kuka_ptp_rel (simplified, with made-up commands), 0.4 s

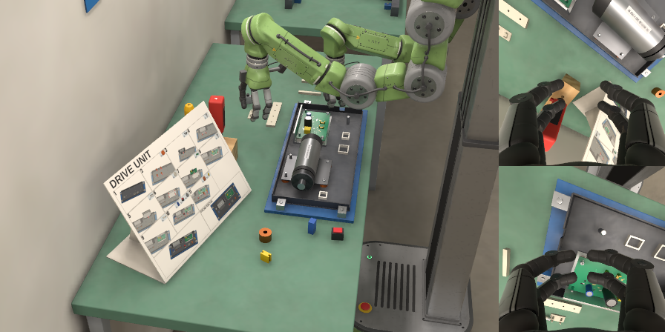R joints -17 -40 51 98 122 145 30, 320 -126 77, -4 -2 -100, -34 94 0, 14, tips 19 -15 131, 18 15 131, -18 15 130, -18 -15 131. L joints -6 -3 63 61 106 163 55, 527 155 206, 6 0 -100, -55 84 -3, 54, tips 18 35 147, 18 -35 146, -18 -35 147, -18 35 146. Torso joints 815. Base. Camera 201 1750 1246, 17 -78 -61, -98 -20 -2

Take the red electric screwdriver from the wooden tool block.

R: PTP_REL {A1 -0.01, A2 -0.12, A3 -0.05, A4 -0.59, A5 1.24, A6 -1.60, A7 1.26}
R: GRIP(14.8)
L: PTP_REL {A1 0.06, A2 20.54, A3 -5.88, A4 -16.93, A5 5.79, A6 -6.58, A7 -16.02}
L: GRIP(54.0)
SET_torso({t1 4.0})
